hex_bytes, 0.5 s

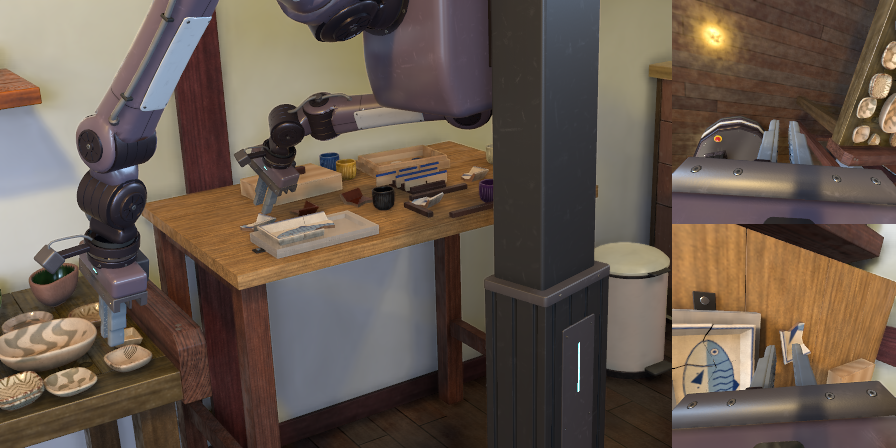R -189 580 1898, -32 87 37, -57 -49 65, 19. L -333 521 1157, -17 97 19, -56 -26 78, 11. Base. Camera 653, -2 32 95, 100 6 0

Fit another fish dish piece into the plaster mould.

7EC7EA8B4808833798D2C800800800800800800E57800800800
